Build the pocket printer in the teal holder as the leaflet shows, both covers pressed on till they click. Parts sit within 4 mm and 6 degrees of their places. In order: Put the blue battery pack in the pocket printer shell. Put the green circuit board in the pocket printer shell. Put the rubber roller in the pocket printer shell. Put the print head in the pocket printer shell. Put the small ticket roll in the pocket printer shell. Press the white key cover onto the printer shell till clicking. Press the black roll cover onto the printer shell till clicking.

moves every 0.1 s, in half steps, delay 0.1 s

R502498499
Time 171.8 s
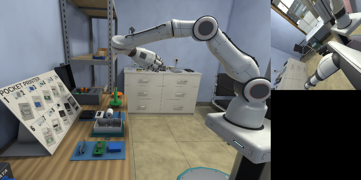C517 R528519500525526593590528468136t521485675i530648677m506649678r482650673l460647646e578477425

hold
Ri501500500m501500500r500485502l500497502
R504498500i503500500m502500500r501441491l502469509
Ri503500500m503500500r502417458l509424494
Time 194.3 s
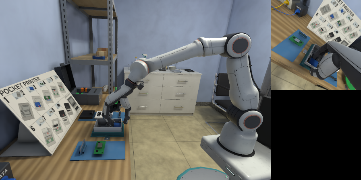C517 R483591411511599501401511494046t521533677i534600678m509601678r486557594l470556584e607494411

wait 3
Rm501499500
hold
R504500498499498498500
R505500498
R506500499
R506502499m499499500
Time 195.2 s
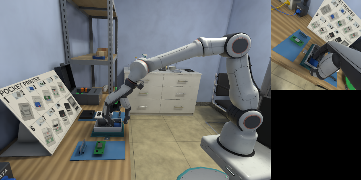C517 R483591411512599501401512493047t521533677i534600678m510601678r486557594l470556584e607494411

R506504499
R506506499
hold
R506508499i500499500m500497500
hold
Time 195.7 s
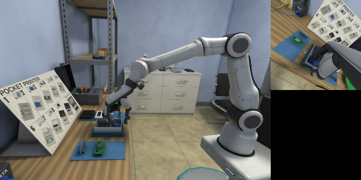C517 R483591411511599501401511493046t521533677i534600678m509601678r486557594l470556584e607494411

R504510500
Rm500497500
hold
Rm500498500
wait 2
R509506500
R509502500
hold
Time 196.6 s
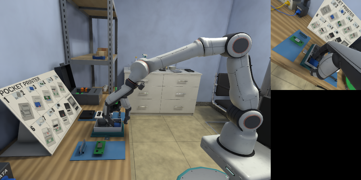C517 R483591411511599501401511493047t521533677i534600678m509601678r486557594l470556584e607493411

R507502501
Ri500499499
R509502500m500496499
hold
R506502499m500495499
Rm500494499
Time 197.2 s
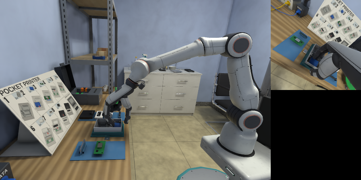C517 R484590411511599501401511493047t521533677i534599678m509602679r486557594l470556584e608493411

hold
Ri500500501m500493499
R506506499m500493498
R507508501
R507512501m500492498
R507516501
R508518503i500502501
R510520502
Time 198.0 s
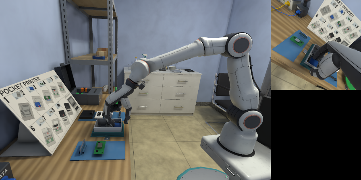C517 R483591411510599501401510493045t521533677i534598678m509601678r486557594l470556584e608493411

R510524502m499493498
R511526504i500504501
Ri500505501
Ri500506501
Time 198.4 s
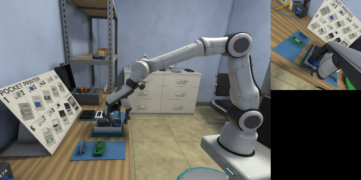C517 R483591411509600500401509493044t521533677i533597677m509600678r486557594l470556584e608493412

R511524504501500493500
Ri500507502
Rm500494499
Ri501508502
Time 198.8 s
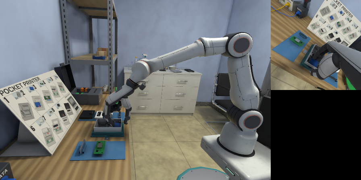C517 R483591411509600500401509493045t521533677i533597678m509600678r486557594l470556584e608493412

R510518502
R509510500i501509502m500494499
R509504500501500497500
R509496500501500506500i500501500
R511498500500500515500i499495499
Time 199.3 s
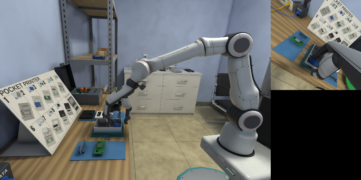C517 R484591411507600500401507492049t521533677i534606679m509601678r486557594l470556584e610493411

R513502499499500522500
R511506500498500520500i500496499
R509508500497502514500
R507510501499502507500m500494498
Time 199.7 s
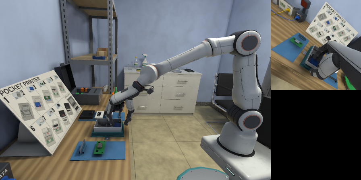C517 R484592411492600499401492493046t521533677i534600678m509600678r486557594l470556584e616490411

R504508500
R500504500500500491500
R496500500501500482500
R494500501501500478500
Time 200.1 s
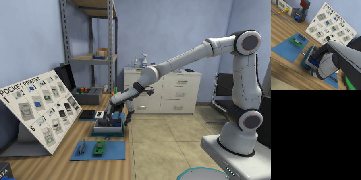C517 R483592411496600500400496493045t521533677i534600678m509598677r486557594l470556584e614491411

R494498501502500475500m499496499
R494498501502500475500m499497499
R491498500501500478500m499498499
R491498500501500478500m500499500
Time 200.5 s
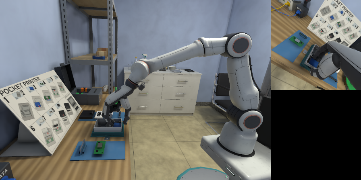C517 R482591411513599501401513493044t521533677i534600678m508597676r486557594l470556584e605494411

R491498500501500478500
R496498500501500487500m501501501
R500498500500500496500m500502501
R503496501m500502501
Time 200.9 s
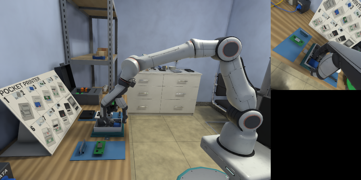C517 R481591411524597501403524493045t521533677i534600678m509598677r486557594l470556584e598498412

Rm500502501
hold
R503494501500502504500m500502501
R505490502500502509500m500501500
R512490502499500518500
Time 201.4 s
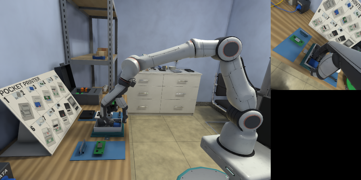C517 R481590411522598501403522494046t521533677i534600678m509600678r486557594l470556584e601496412

R516498502499500527500
R518502501498500531500
R518506501498500531500
R513508501498500529500
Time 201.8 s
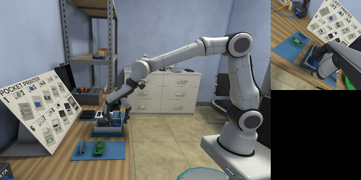C517 R483590411502600500400502493046t521533677i534600678m509600678r486557594l470556584e613491411

R509506500498500525500
R507504501500500515500
hold
hold
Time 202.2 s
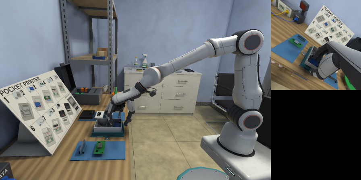C517 R484592411487599500401487493046t521533677i534600678m509600678r486557594l470556584e619490411

hold
R501502502497500499500
R501504502
R501504502
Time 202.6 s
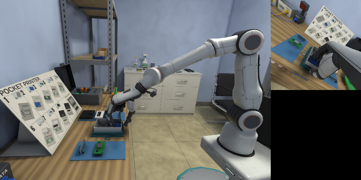C517 R484592411487599499401487493046t521533677i534600678m509600678r486557594l470556584e618490411

R501504502
R503504501
R502504499
R502504499
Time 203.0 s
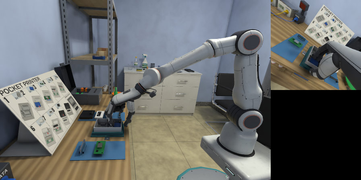C517 R484593412487599499401487493046t521533677i534600678m509600678r486557594l470556584e618490411

hold
Ri499500500
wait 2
R503500501
R503496501
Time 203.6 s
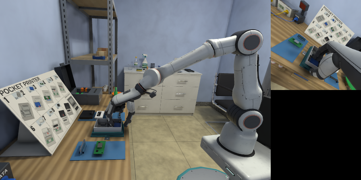C517 R484593412487599499401487493046t521533677i533600678m509600678r486557594l470556584e618490411

R504494500
R506496499i501499500m501499500
R504500500
R503502501m500499500
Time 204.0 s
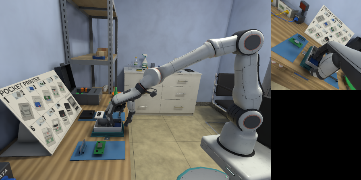C517 R484592412487599499401487493046t521533677i534600678m510601678r486557594l470556584e618490411

R503504501
R502506499
hold
R503506501i499501500
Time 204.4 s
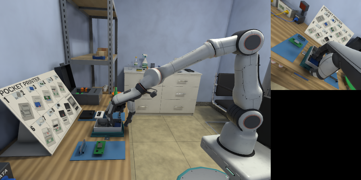C517 R484592412487599499401487493046t521533677i534600678m509600677r486557594l470556584e618490411

hold
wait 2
R500506500
hold
R498506501i501500500m500500501
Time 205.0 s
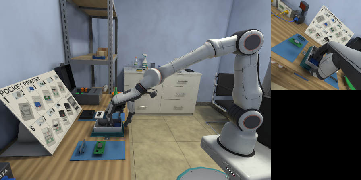C517 R484593412487599499401487493046t521533677i533600678m509599677r486557594l470556584e618490411

Rm500501502
R498506501
hold
Ri500499500m499500500
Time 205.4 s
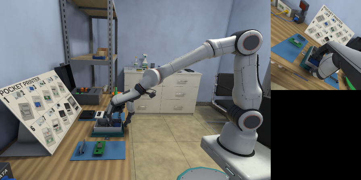C517 R483593412487599499401487493047t521533677i534601678m509601679r486557594l470556584e617490411

hold
Ri499499500
R503498501m500499499
R503494501m500498499
R503490501
R506490499i500498500m501498499
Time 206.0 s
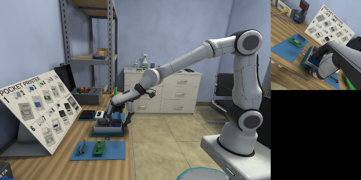C517 R483593412488599499401487493047t521533677i533601678m508601678r486557594l470556584e617490411

R508492499i500499500
R509494500i501500500
Rm500501500
R503498501i500501500
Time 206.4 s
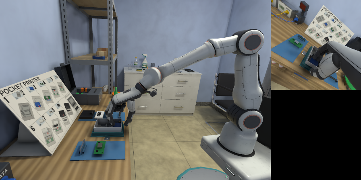C517 R485592412488599499401487493045t521533677i534599678m509600678r486557594l470556584e619490411

hold
hold
R503502501
R503506501503502501500
R502508499
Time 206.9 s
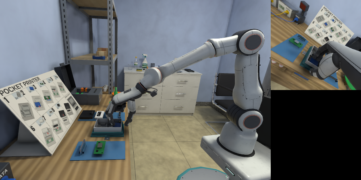C517 R485592412487599499401487494046t521533677i533600678m509600677r486557594l470556584e619490411

R500510500500500500500m500500501
R498508501
R497508499
R496508500499500494500
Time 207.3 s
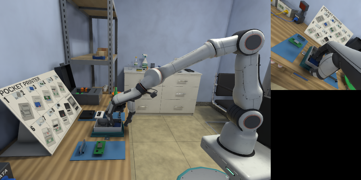C517 R484592412486599500401486494045t521533677i533600678m509597677r486557594l470556584e618490411

R493506499499500487500m500504502
R488504498500500476500m500505503
R484500498501500467500m500507503
R482502499503500462500
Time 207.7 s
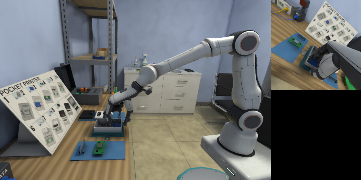C517 R482591411501600500400501494044t521533677i533600678m509596676r486557594l470556584e611492411

R485502500502500460500m500508504
R487504499501500462500m500507504
R489506500500500465500m500503502
R489496500502500475500m500497498
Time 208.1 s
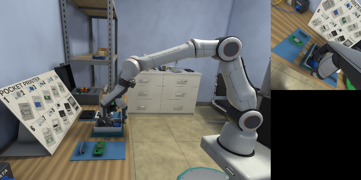C517 R480591411528596502404528494048t521533677i533600678m509604680r486557594l470556584e595500412

R491496500502500484500
R497498499500500491500m500497498
hold
hold
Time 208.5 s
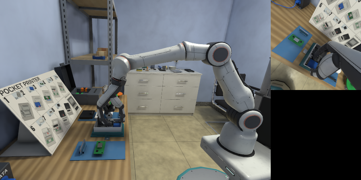C517 R479591411535593502407536494046t521533677i533600678m509600678r486557594l470556584e589503412

hold
R500478500
R499456494499500503500
R491452465499500513500
R480462430499500522500
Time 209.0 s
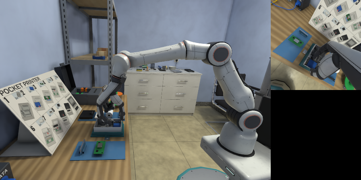C517 R478585410533594502406533494046t521533677i533600678m509600678r486557594l470556584e591502411

R476478410499498529500
R476492406498498531500
R477500403497500532500
R477506407497500532500
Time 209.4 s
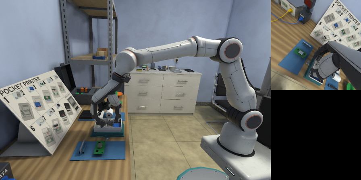C517 R472581391513599501401513493046t521533677i533600678m509600678r486557594l470556584e598498405

R482520429498500525500
R490534456498500516500
R496538480498500510500
R500532496
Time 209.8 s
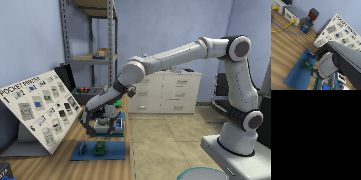C517 R467587377498600501400498493046t521533677i533600678m509600678r486557594l470556584e600497402

R501518502
R501506502
hold
hold
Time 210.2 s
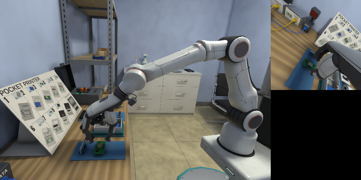C517 R467590377497600500400497493046t521533677i533600678m509600678r486557594l470556584e599497402

R503508492
R504520485499498498500
R504528485
R501526493
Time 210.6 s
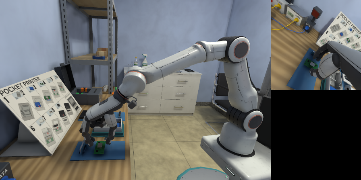C517 R467594374498600500400498492046t521533677i533600678m509600678r486557594l470556584e598498401

R501520497
R502514499
R503506501
hold
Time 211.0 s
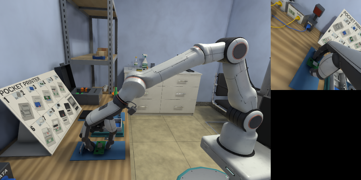C517 R468598374498600500400498492046t521533677i533600678m509600678r486557594l470556584e597499401

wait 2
R501500502t500503500i500497500m500498500
R500504500t500506500i500495500m500496500
Ri500495500m500496500
Rt500505500i500495500m500496500
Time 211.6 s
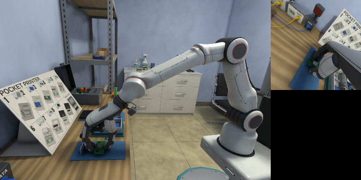C517 R467598374498600500400498492040t521535677i533597678m509597678r486557594l470556584e596499401

Rt500506500i500495500m500496501
Rt500502500i500499500m500496501
Rt501504499i500499500m500500499
Rt501508498i500497499m500499498r500500499l500500499
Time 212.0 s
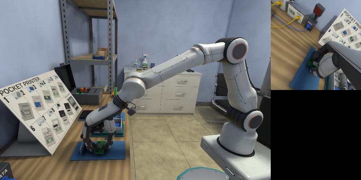C517 R467598374498600500400498492037t521536678i534594678m509594679r486557594l470556584e596499401

Rt501512497i500495499m500497498r500500496l500500496
Rt501513497i499494498m500496499l501500496
R501498502m500495499r500500496l501501496
R501482502r500500496l501501496
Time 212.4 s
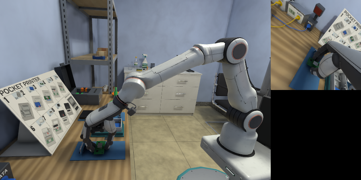C517 R467598374498600500400498492035t521538677i534593678m509594678r486557589l470556580e596499401

R502460504r500501496
R506434513499502498500r500501496l500501497
R509426526499502494500r500501496l500501497
R515444550501500487500
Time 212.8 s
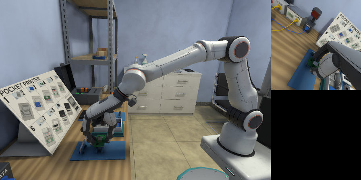C517 R468586377499600500400499493035t521538677i533594678m509594678r486558584l470558576e600497402

R520472572502500480500r500501496l500501497
R524492585502500475500
R525498587501500473500
R525500587501502473500r499502499l500501499
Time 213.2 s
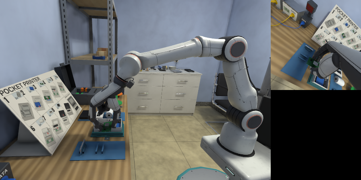C517 R474583394516599501401516493035t521538677i533594678m509594678r486558581l469559573e598498407

R524500585502502475500
R522504571501500478500
R518508556501500482500r500502499
R511516535502500488500
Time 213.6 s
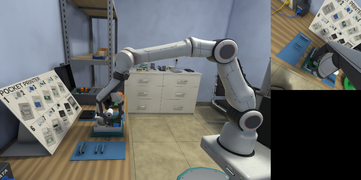C517 R479584409531595501405531494035t521538677i533594678m509594678r486560580l469560572e593501411

R505520515
R504514505
R503504501502500499500
hold
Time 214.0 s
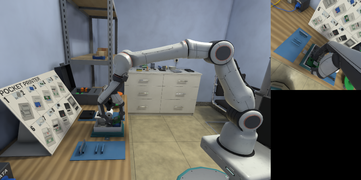C517 R480587411533594502406533494035t521538677i533594678m509594678r486561579l469560572e592502412

hold
hold
R502502499
R504506498
R504510498
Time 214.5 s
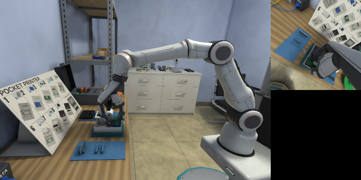C517 R480587411533594502406533494035t521538677i533594678m509594678r486561579l469560572e591502412

R503510501
R503510501
R500508500
R500506500
